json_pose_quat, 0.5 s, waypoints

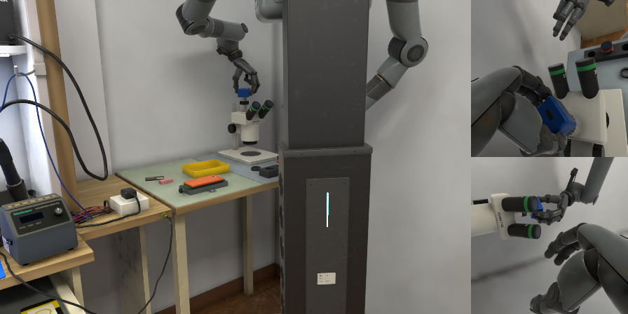R 427 -6 962, 90 -21 -38, 43 60 68, 60, tips 16 8 124, 27 85 125, 6 85 125, -13 40 66. L 608 180 1041, 6 13 -99, 32 94 14, 44, tips 18 -16 123, 26 -78 124, 6 -75 124, -13 -42 56. Base. Camera -1078 252 1178, 97 -2 -24, -2 -100 -2
{"right": {"position": [0.427, -0.006, 0.962], "rotation": [0.533, 0.418, 0.718, 0.162], "gripper": 0.060, "thumb": [0.016, 0.008, 0.124], "index": [0.027, 0.085, 0.125], "middle": [0.006, 0.085, 0.125], "ring": [-0.013, 0.040, 0.066]}, "left": {"position": [0.608, 0.180, 1.041], "rotation": [0.020, 0.164, 0.984, 0.069], "gripper": 0.044, "thumb": [0.018, -0.016, 0.123], "index": [0.026, -0.078, 0.124], "middle": [0.006, -0.075, 0.124], "ring": [-0.013, -0.042, 0.056]}, "base": [0.000, 0.000, 0.000]}

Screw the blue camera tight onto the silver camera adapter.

{"right": {"position": [0.428, -0.005, 0.961], "rotation": [0.532, 0.418, 0.718, 0.161], "thumb": [0.017, 0.008, 0.124]}, "left": {"position": [0.609, 0.182, 1.039], "rotation": [0.026, 0.295, 0.953, 0.069], "gripper": 0.029, "thumb": [0.018, -0.029, 0.121], "index": [0.025, -0.070, 0.123], "middle": [0.006, -0.069, 0.123]}}
